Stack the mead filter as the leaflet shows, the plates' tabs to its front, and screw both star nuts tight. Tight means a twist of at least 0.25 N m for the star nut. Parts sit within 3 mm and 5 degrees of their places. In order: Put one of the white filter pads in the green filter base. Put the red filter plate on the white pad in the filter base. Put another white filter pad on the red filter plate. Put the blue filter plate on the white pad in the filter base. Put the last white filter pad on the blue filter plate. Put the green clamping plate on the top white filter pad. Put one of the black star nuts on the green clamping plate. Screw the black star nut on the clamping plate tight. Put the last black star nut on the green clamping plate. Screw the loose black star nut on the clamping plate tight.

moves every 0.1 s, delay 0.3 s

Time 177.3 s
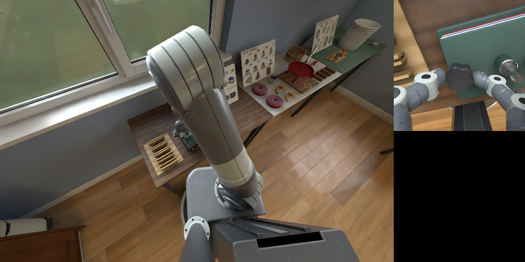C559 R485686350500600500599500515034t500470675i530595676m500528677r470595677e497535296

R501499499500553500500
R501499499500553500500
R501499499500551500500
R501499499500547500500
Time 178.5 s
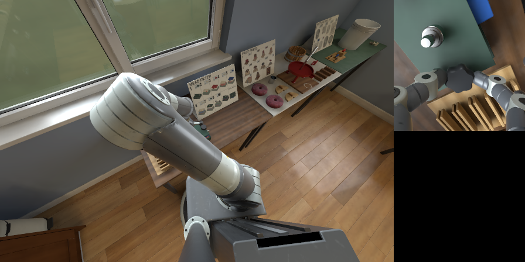C559 R485687350500600500500500400034t500471675i530595676m500528677r470595677e476545284

Rt500497500m500503500
R500500500t500497500m500503500
Rt500489500i500514493m500510500r500514492
Ri500520489r500517491
Rt500492500i500522486r500519489
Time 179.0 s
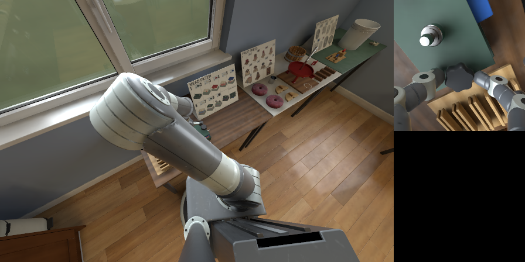C559 R485687350500600500500500400041t500467675i530595676m500531678r470595677e476545284

Ri500516489r500515489
R500499500i500512491r500509493
R500493500i500507494r500509493
R500485500i500503497r500507494
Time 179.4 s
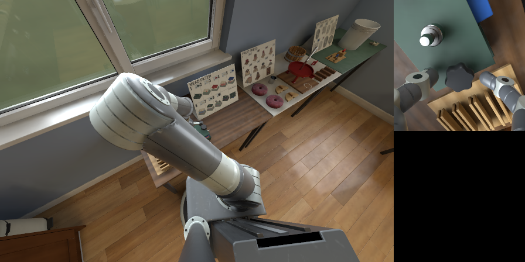C559 R485687350500600500500500400059t500458675i530614665m500540678r470613667e476545284

R501473499i500502498
R501465499i500503497e507491475
R500461500i500503497r500504496e499497470
R499462500i500505496e502496474
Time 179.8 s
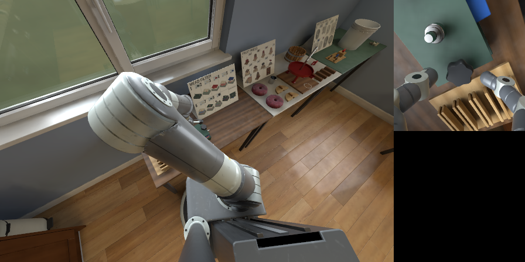C559 R485682350500600500500500400060t500457675i530621661m500540678r470622659e478543282

R499471500
R500481501i500505496
R500490501
hold
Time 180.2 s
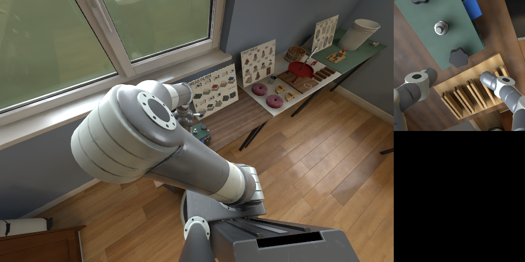C559 R485665350500600500500500400060t500457675i530621660m500540678r470622660e481539270

hold
hold
hold
hold
R500501500
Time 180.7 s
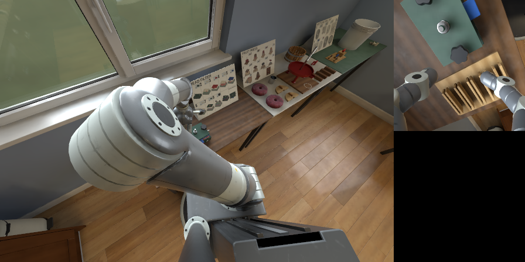C559 R485661350500600500500500400060t500457675i530625657m500540678r470622660e482538268

hold
hold
hold
hold
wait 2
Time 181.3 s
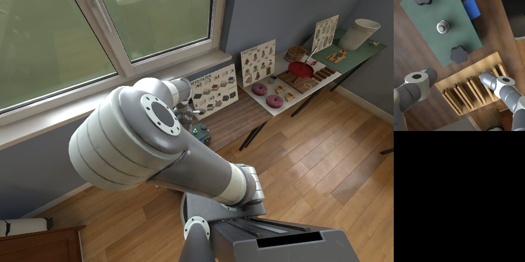C559 R485662350500600500500500400060t500457676i530625657m500540678r470622660e482538268

hold
hold
hold
hold
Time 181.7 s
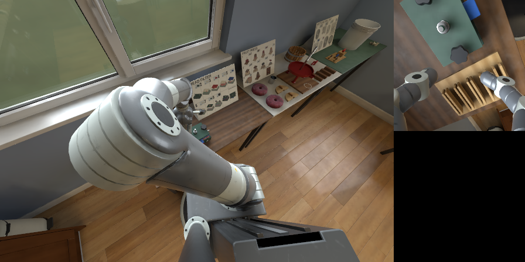C559 R485662350500600500500500400060t500457676i530625657m500540678r470622660e482538268

hold
hold
hold
hold
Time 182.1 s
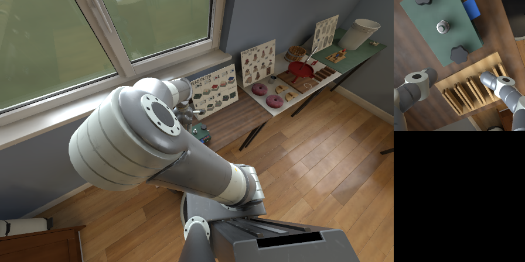C559 R485662350500600500500500400060t500457676i530625657m500540678r470622660e482538268

done
